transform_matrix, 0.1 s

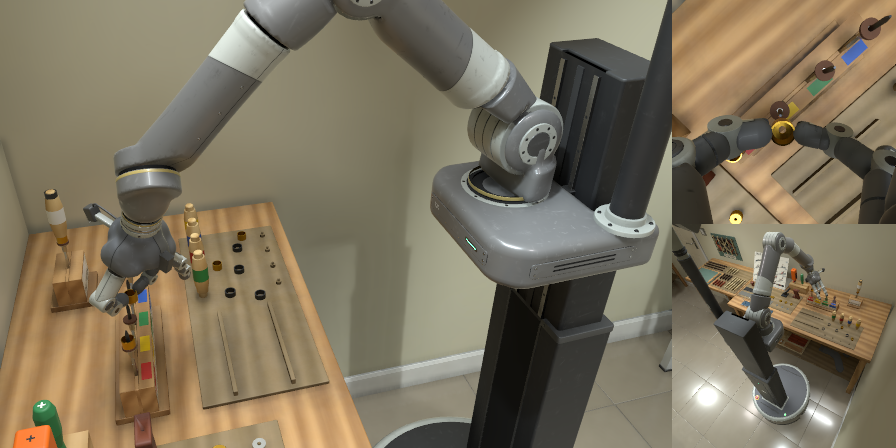R 699 -88 1039, 22 -26 -94, -73 -69 2, 18, tips 0 -22 158, 30 106 170, 0 18 160, -30 105 171. Base. Camera 631 819 1721, -26 -80 -54, -95 31 1
matrix: 0.650 -0.726 0.223 0.699 -0.676 -0.687 -0.265 -0.088 0.346 0.021 -0.938 1.039; gripper: 0.018; thumb: 0.000 -0.022 0.158; index: 0.030 0.106 0.170; middle: 0.000 0.018 0.160; ring: -0.030 0.105 0.171
base: 0.000 0.000 0.000

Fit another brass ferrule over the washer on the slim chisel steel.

matrix: 0.652 -0.726 0.219 0.708 -0.677 -0.688 -0.264 -0.095 0.342 0.024 -0.939 1.029; gripper: 0.003; thumb: 0.000 -0.020 0.157; index: 0.030 0.106 0.171; middle: 0.000 0.016 0.159; ring: -0.030 0.106 0.171
base: 0.000 0.000 -0.001
